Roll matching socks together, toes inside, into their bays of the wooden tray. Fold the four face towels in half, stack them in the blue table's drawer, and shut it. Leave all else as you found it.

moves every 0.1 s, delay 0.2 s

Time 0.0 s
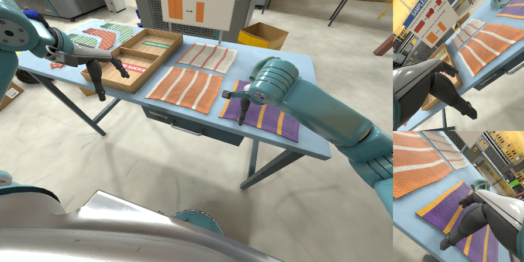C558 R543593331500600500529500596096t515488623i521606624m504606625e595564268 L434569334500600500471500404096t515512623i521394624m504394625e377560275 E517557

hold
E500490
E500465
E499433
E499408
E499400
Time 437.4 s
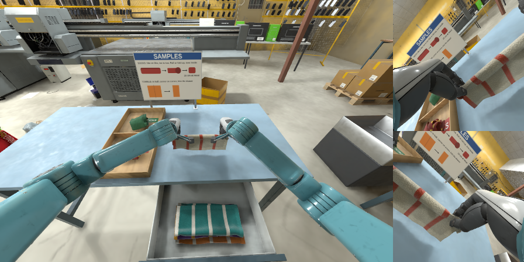C543 R531610359499596528497472596003t516534625i522551626m506552626e583595278 L478610357499596527503527404002t516465625i521448626m505448626e415583285 E500542

R506500489 L507501487
R503500494 L503500494
R501500498
hold
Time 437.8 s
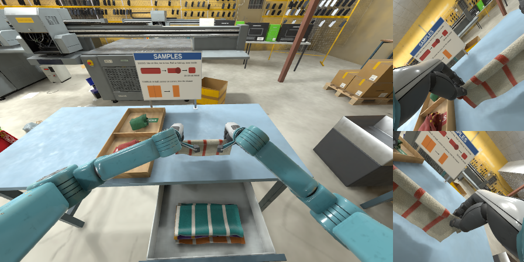C543 R535610352499596529496471596003t516534625i522551626m506552626e590597272 L481610350499596529505529404002t516465625i521448626m505448626e416585284 E500542

hold
hold
B496499500
L500500500501500500500 B485499500
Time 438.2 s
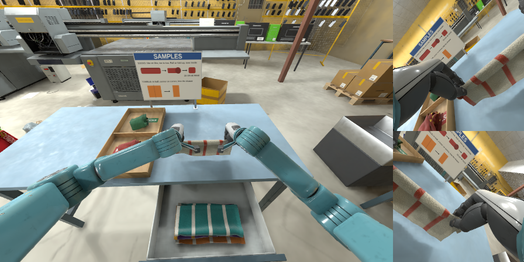C543 R535610352499596529496471596003t516534625i522551626m506552626e590597271 L481610349499596528504528404002t516465625i521448626m505448626e416585284 E500542

B471498500
R500498497 B458497500
B449497500
B445497500
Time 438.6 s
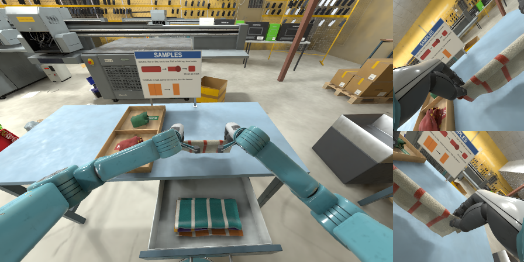C543 R535610352499596529496471596003t516534625i522551626m506552626e590597271 L481610349499596529504529404002t516465625i521448626m505448626e416585283 E500542

B446496500
B451497500
B460498500
B473498500
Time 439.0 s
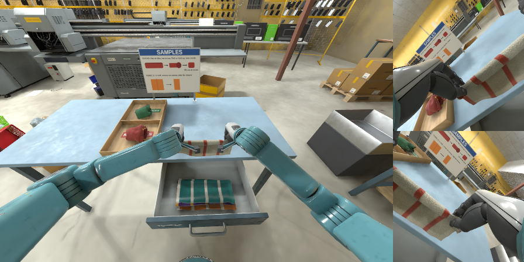C543 R535610352499596529496471596003t516534625i522551626m506552626e590598275 L481610350499596529504529404002t516465625i521448626m505448626e416585287 E500542

B489499500
hold
hold
hold
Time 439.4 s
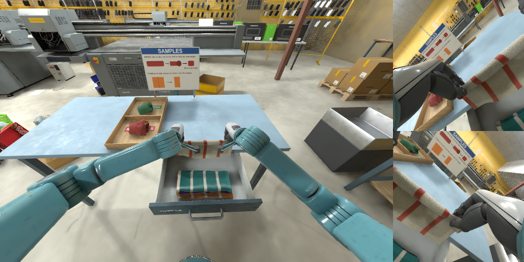C543 R535610352499596529496471596003t516534625i522551626m506552626e590598271 L481610350499596529504529404002t516465625i521448626m505448626e416585284 E500542

hold
hold
hold
hold
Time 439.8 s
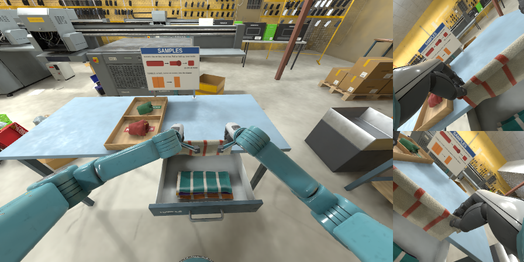C543 R535610352499596529496471596003t516534625i522551626m506552626e590598272 L481610350499596529504529404002t516465625i521448626m505448626e416585284 E500542

hold
hold
hold
R500508500 L500508500
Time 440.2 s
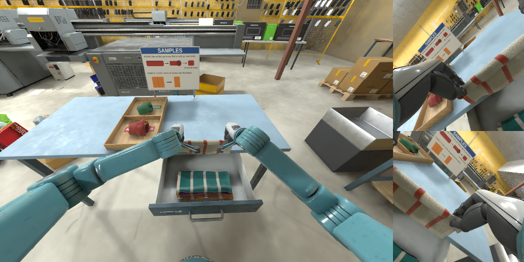C543 R535610352499596529496471596003t516534625i522551626m506552626e590597271 L481610350499596529504529404002t516465625i521448626m505448626e416585284 E500542

R500517500501500500500 L500517500501500500500
R501525500502500500500 L501525500502500500500
R501530500502500500500 L501530500502500500500
R501534499502500500500 L501533500502500500500
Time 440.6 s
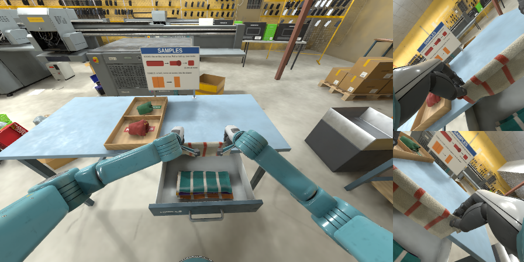C543 R535616352499595530496470595003t516534625i522551626m506552626e590600268 L482617350499595530504530405002t516465625i521448626m505448626e416588282 E500542

R500534499502500500500 L500534500502500500500e501510492
R500532500502500500500 L500532500502501501500
R501529500502500500500 L500528500502501501500
R501522500 L501522499
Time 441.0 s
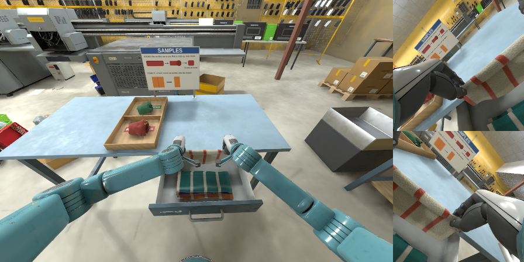C543 R535629352499595532496468595003t516534625i522551626m506552626e590603264 L482629350499595533504533406002t516465625i521448626m505448626e417592279 E500542

R500514500 L500514500
R500507500 L500507500
hold
L500500500501500500500
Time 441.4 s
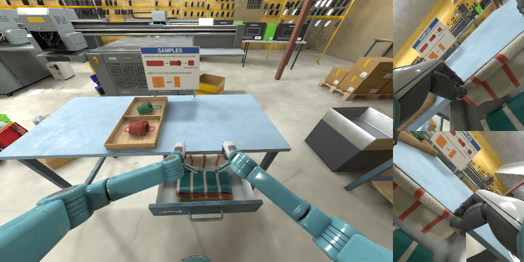C543 R535637352499594534496466594003t516534625i522551626m506552626e588606261 L482637350498594534503534406002t516465625i521448626m505448626e418595276 E500542

hold
hold
hold
hold
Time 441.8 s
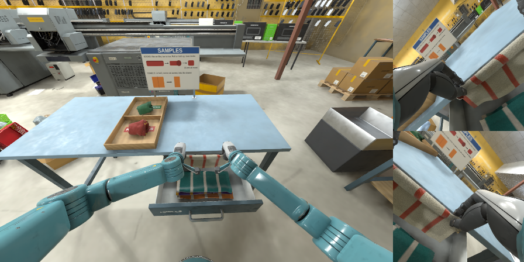C543 R535638352499594534496466594003t516534625i522551626m506552626e588606260 L482638350498594535503535406002t516465625i521448626m505448626e418596276 E500542

R500499501
hold
hold
hold
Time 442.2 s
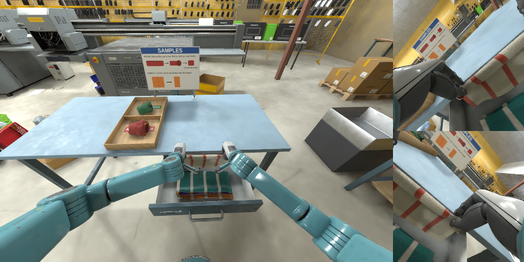C543 R535637352499594534496466594003t516534625i522551626m506552626e588606260 L482638350498594534503534406002t516465625i521448626m505448626e418596276 E500542

hold
hold
hold
hold
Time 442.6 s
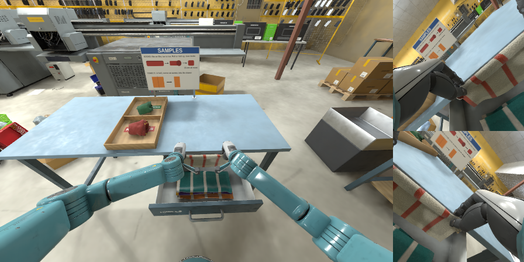C543 R535637352499594534496466594003t516534625i522551626m506552626e588606260 L482638350498594534503534406002t516465625i521448626m505448626e418596276 E500542

hold
hold
hold
R500504501502500501500 L501503501
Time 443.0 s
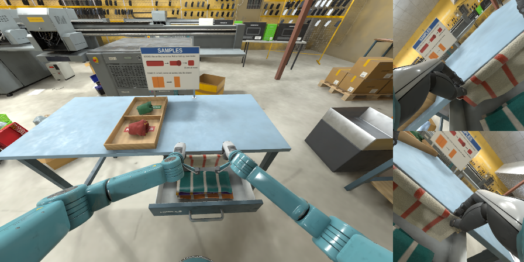C543 R535638352499594534496466594003t516534625i522551626m506552626e588606260 L482638350498594534503534406002t516465625i521448626m505448626e418596276 E500542

R501508501 L501508502501500499500
R501512499502500500500e501501496 L501512500
R500513497 L500513496501499500500
R501511491500500500500 L500511491500499500500
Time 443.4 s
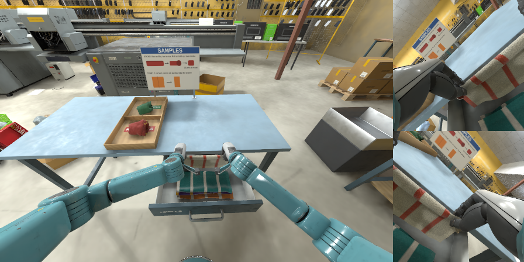C543 R536641352498593536497464593003t516534625i522551626m506552626e588606259 L482641350499594535503535406002t516465625i521448626m505448626e419597275 E500542

R501507486499500500500 L500507486499500500500
R501504484498500500500 L500504484498500500500
R500502484496499500500 L501502484497500500500e495501498
R501503484496500500500 L501503484496500500500
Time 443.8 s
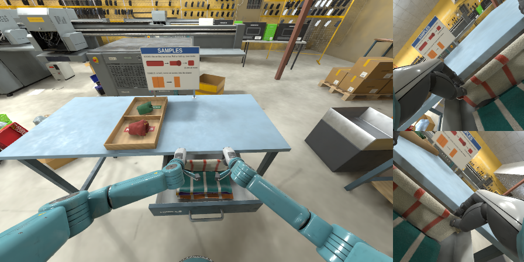C543 R536644348499594535497465594003t516534625i522551626m506552626e589607256 L482644346499594534504534406002t516465625i521448626m505448626e419598273 E500542

R500504485496500500500 L500504485495500500500
R500506485495500500500 L500506485495500500500
R500507485495500500500 L500507485495500500500
R501509486495500500500 L501508486495500500500
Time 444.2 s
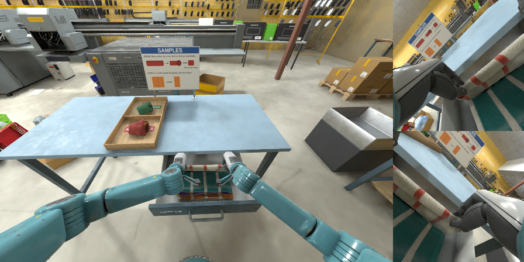C543 R536646340498596528496472596003t516534625i522551626m506552626e592608253 L483646338499596528504528404002t516465625i521448626m505448626e417599271 E500542

R501510487494500500500 L501509487494500500500
R500510488494500499500 L501510487494500500500
R500510488493500499500 L500511488493500500500
R500511488493499500500 L500511489493500500500t504461480
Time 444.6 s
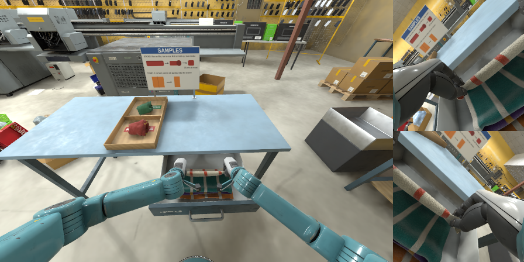C543 R536649335499598521497479598003t516534625i522551626m506552626e592608251 L483649333499598521504521402002t516465625i521448626m505448626e417600270 E500542

R500512489493499500500t504539481 L500511489493500499500
R500512490493500500500 L501511490494500499500
R500510491494500500500e501498501 L500511491494500500500e501499500
R500508494496500500500e502498502 L500508494495500500500
